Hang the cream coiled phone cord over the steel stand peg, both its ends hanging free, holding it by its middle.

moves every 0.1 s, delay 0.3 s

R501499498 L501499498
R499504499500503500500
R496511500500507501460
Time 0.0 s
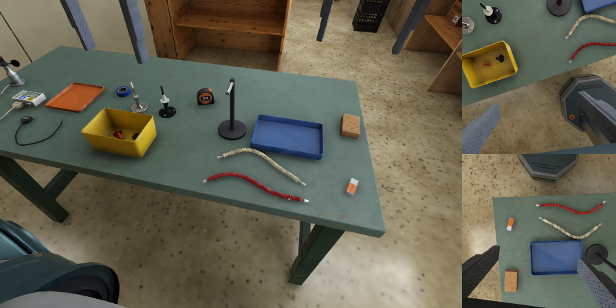C547 R561552370500600500409500542128e595499293 L440557372500600500591500458128e377491314

R492522502500513502460
R489531503500518503460
R487537504500522503460
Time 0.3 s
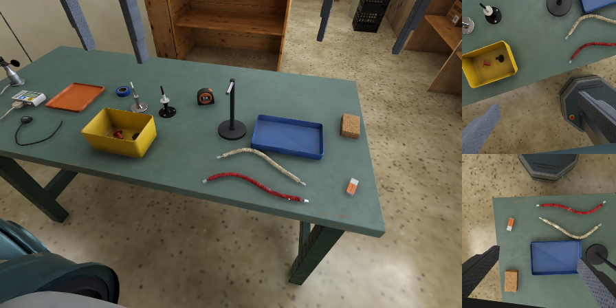C547 R560552370500600500410500543128e595499293 L440557372500600500591500458128e377491314

R486540505500524504466
R485540505500525504500
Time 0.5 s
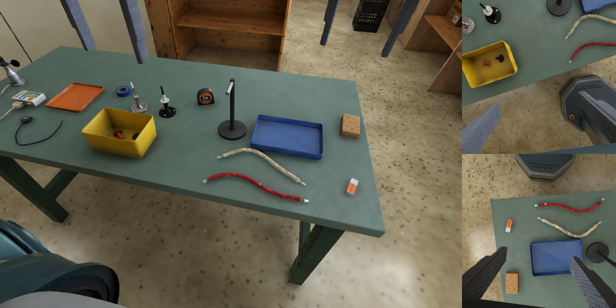C547 R559556371499600500413499549085e596501294 L440557372500600500591500458128e377491314

R485541505500525504500
R485541505500525504500e498515509
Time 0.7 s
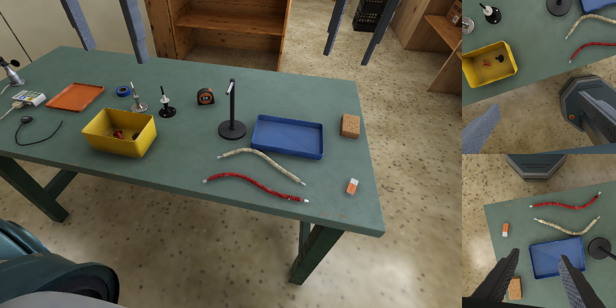C547 R557562372498600500420498560045e596504295 L440557372500600500591500458128e377491314

R485541505500525504500
R486541505500525504500
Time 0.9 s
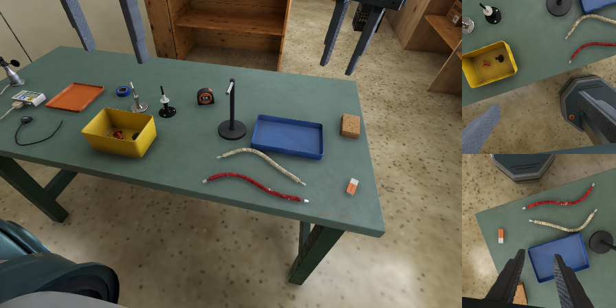C547 R555568373496600500429497570045e596506297 L440557372500600500591500458128e377491314

R486541506501525504500
R486541506501525504500
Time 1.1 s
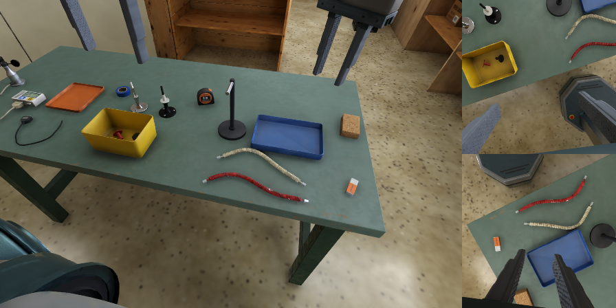C547 R552575374494600501439496579045e596508298 L440557372500600500591500458128e377491314

R486541506500525504500
R486540506500525504500
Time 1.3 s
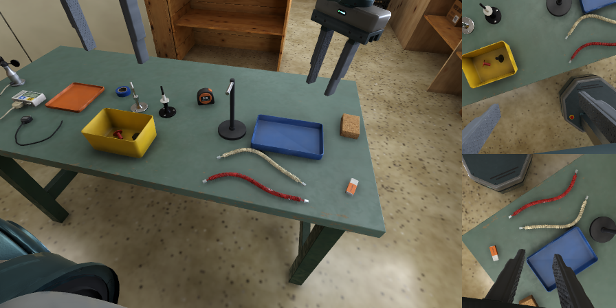C547 R550582375492600501450495587045e596511299 L440557372500600500591500458128e377491314

R485541505500524504500
R485541505500524503500
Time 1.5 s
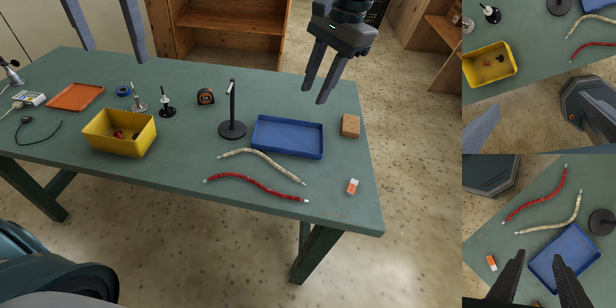C547 R548588376490599503462494592045e596513300 L440557372500600500591500458128e377491314

R485541506500524503500e490517510
R486541506501525504500e490515510
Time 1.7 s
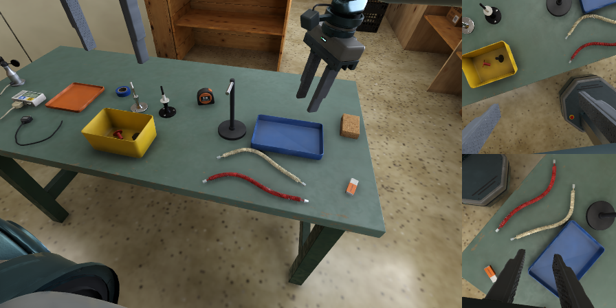C547 R545595377489599504476493597045e596516302 L440557372500600500591500458128e377491314

R486540506501525504500e489515510
R486541506501525504500e490518510
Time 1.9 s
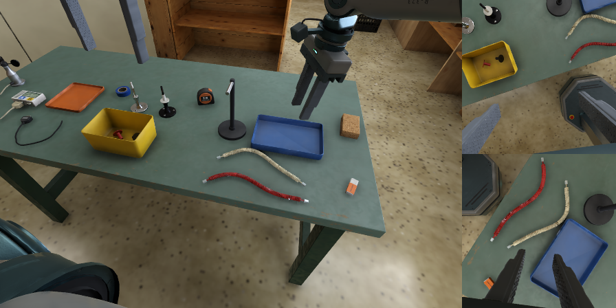C547 R543601378488599505488493599045e594519303 L440557372500600500591500458128e377491314

R486541506500525504500
R486541507500525504500
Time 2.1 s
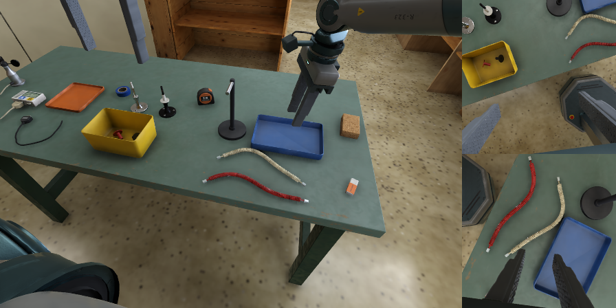C547 R541608380487599507502493600045e593520304 L440557372500600500591500458128e377491314

R486540507500525504500
R487537505500522503500
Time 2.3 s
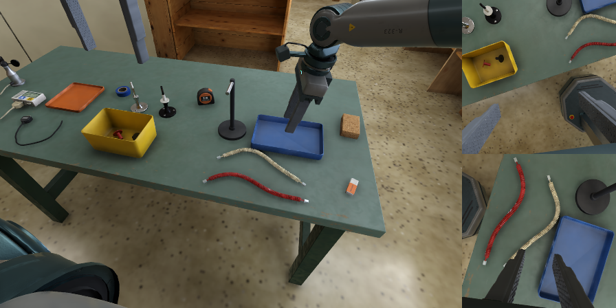C547 R539614381486599509516493599045e592523306 L440557372500600500591500458128e377491314

R490530504501519502500
R493521502501513502500
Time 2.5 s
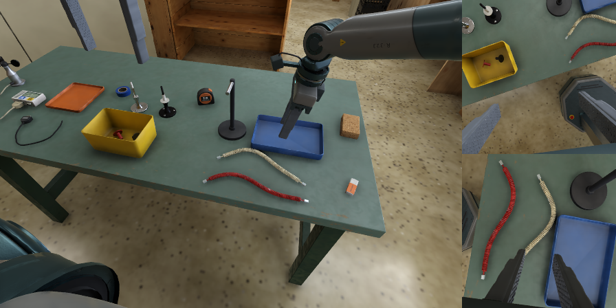C547 R536621382485598511529494596045e589526308 L440557372500600500591500458128e377491314

hold
hold
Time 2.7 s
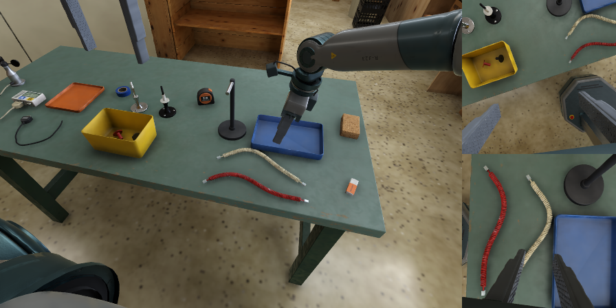C547 R534627383485598512541495591045e588529309 L440557372500600500591500458128e377491314

hold
hold
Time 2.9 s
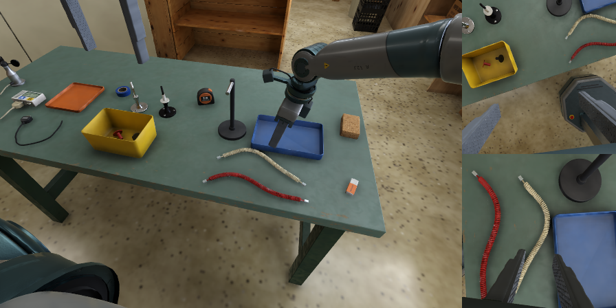C547 R533631384485598514547495588045e587530309 L440557372500600500591500458128e377491314

R500499499
hold
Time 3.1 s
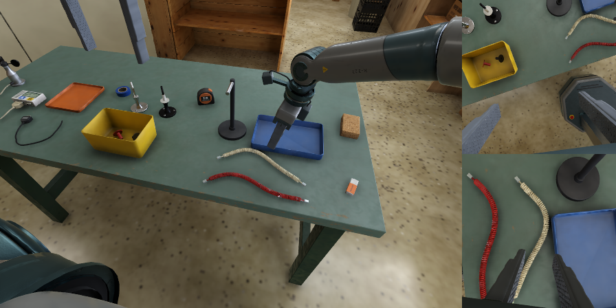C547 R533631384485598514549495587045e587530309 L440557372500600500591500458128e377491314

hold
R500498498
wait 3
R500500498500501500485
R499507500499504500500
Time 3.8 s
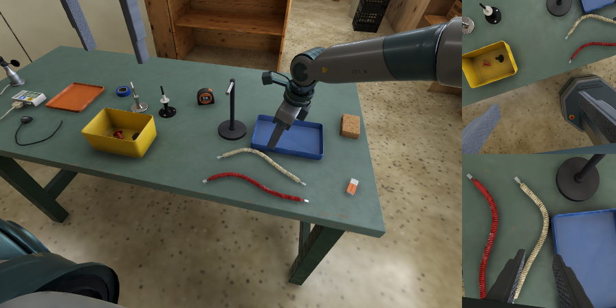C547 R533631384485598514549495587045e587530309 L440557372500600500591500458128e377491314

R497516501499509501500
R495527503498514502500
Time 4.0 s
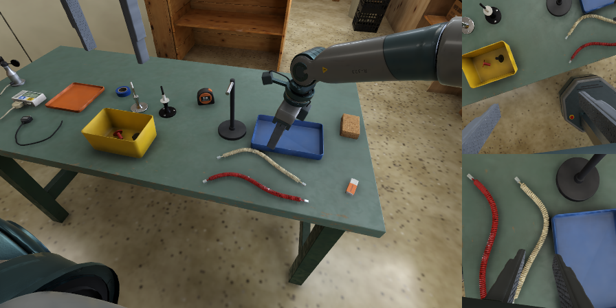C547 R533631384485598514549495587031e587530309 L440557372500600500591500458128e377491314

R494536505497518503500
R493542506497519503500e486538510
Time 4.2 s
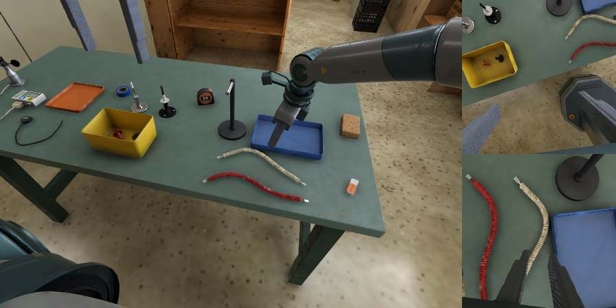C547 R532633384485598514552495586030e586531310 L440557372500600500591500458128e377491314

R493544506498517502500e486541509
R494541505e487540508
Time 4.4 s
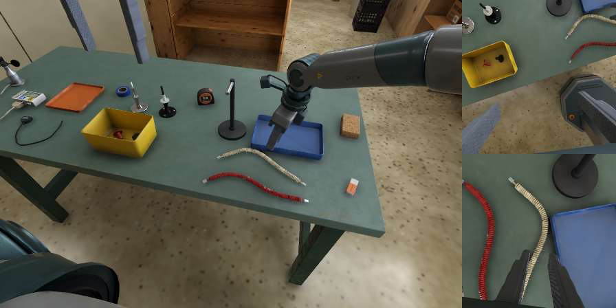C547 R531638385485598514559497581030e584534311 L440557372500600500591500458128e377491314

R495535504e492537504
R496526503e494532503 L500498498
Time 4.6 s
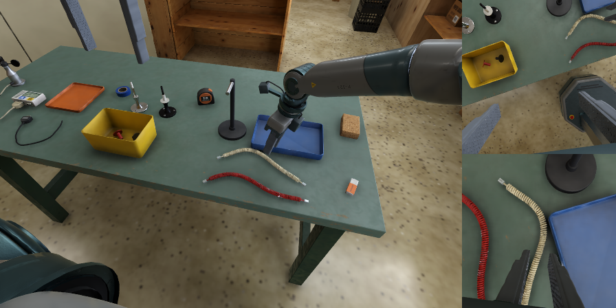C547 R530645386485598514567500574030e582540313 L440557372500600500591500458128e377491314

R497518501e497527502
R498510501
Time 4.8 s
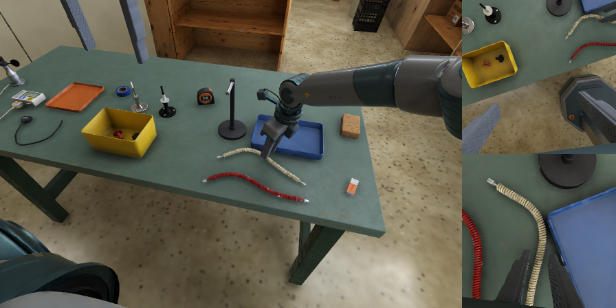C547 R529651387486598514570500571030e581546313 L440557372500600500591500458128e378491314

hold
hold
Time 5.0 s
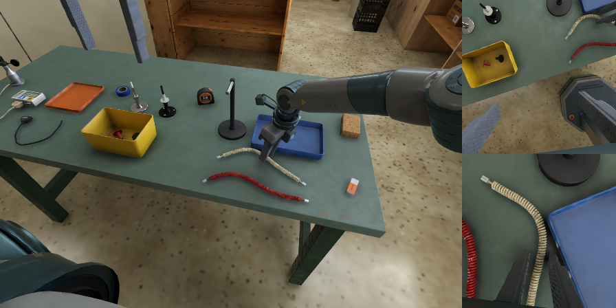C547 R529655388486598514570500571030e580550314 L440557372500600500591500458128e378491314

R500500498500500500478
hold
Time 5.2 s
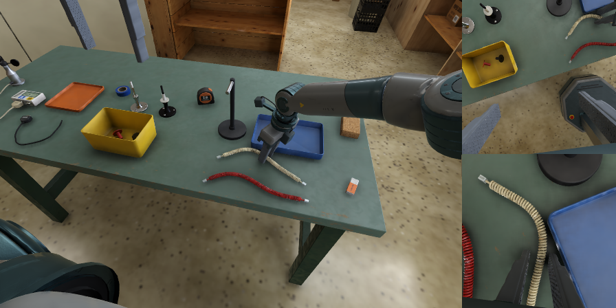C547 R529656388486598514570500571030e580551314 L440557372500600500591500458128e377491314

hold
R501500499
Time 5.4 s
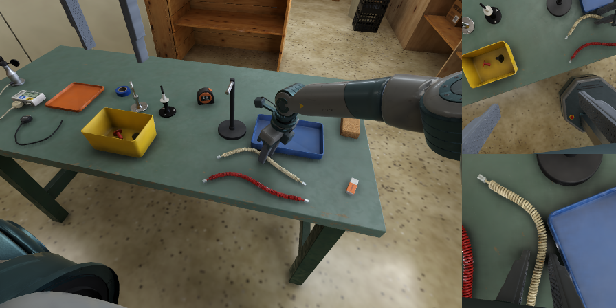C547 R528656388486598514570500571026e580552314 L440557372500600500591500458128e377491314

hold
hold
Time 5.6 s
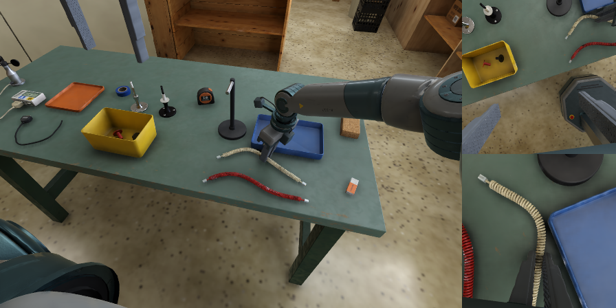C547 R528656388486598514570500571012e580552314 L440557372500600500591500458128e378491314

R500494500501499500500
R499487500502498500500
R497475501503497500500
R495464500504495500500
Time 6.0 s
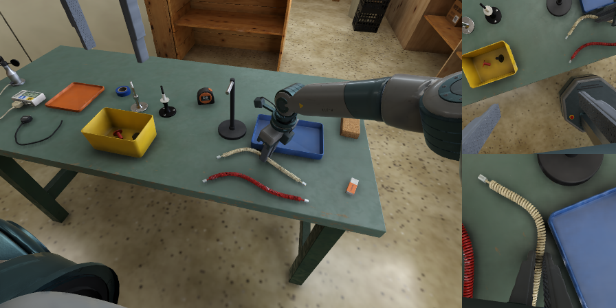C547 R528656388486598514570500571012e580552314 L440557372500600500591500458128e378491314

R493452501505493499500
R492443501506491499500
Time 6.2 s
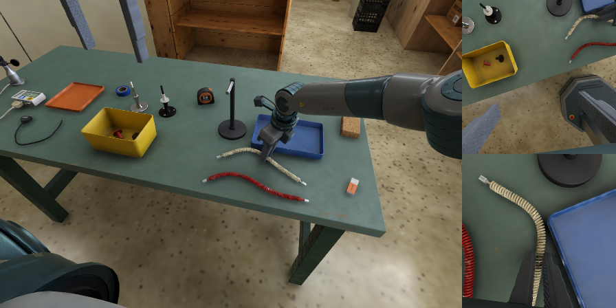C547 R528653388486598515569499572012e581549314 L440557372500600500591500458128e378491314

R491436502507490498500
R489434503507489499500
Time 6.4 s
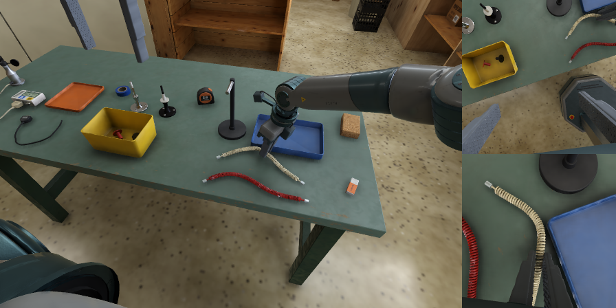C547 R527647389485597517567497574012e582545313 L440557372500600500591500458128e377491314

R485434503507489498500e497461493
R480435504508488499500e493463494
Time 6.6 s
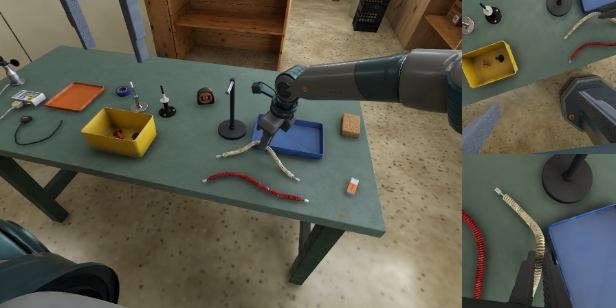C547 R526637389485597520563494577012e583538312 L440557372500600500591500458128e377491314

R474438506509487498500
R467442507510486498500
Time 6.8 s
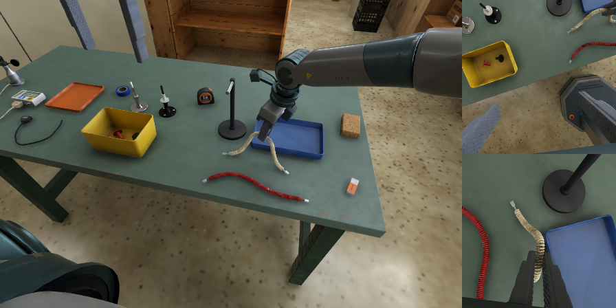C547 R524627390485596523558490581012e583532311 L440557372500600500591500458128e377491314

R460447509510485498500
R455452511510485498500
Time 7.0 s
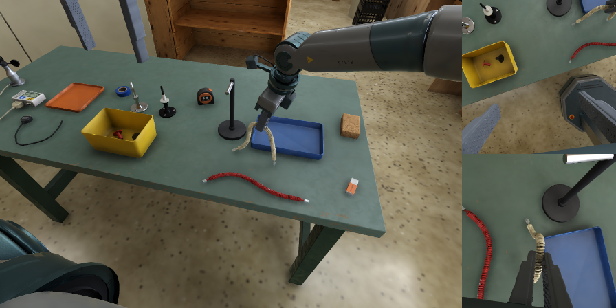C547 R520618391484595526553486584012e581526310 L440557372500600500591500458128e377491314

R454460511510486498500
R456468510509487498500
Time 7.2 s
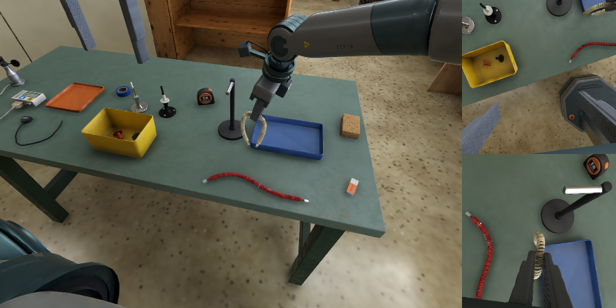C547 R514609393483594530546480587012e579522309 L440557372500600500591500458128e377491314

R462476508508489499500
R468481506507491499500
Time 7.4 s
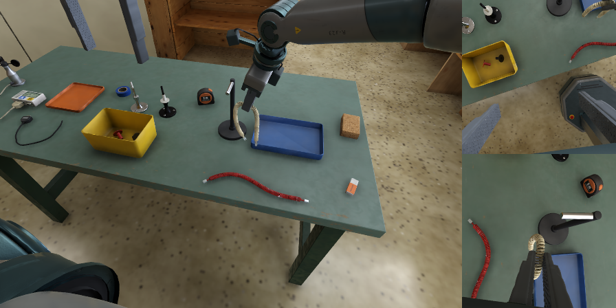C547 R507603395482593533538476589012e574519310 L440557372500600500591500458128e378491314

R476486504506493500500
R483489503504495500500
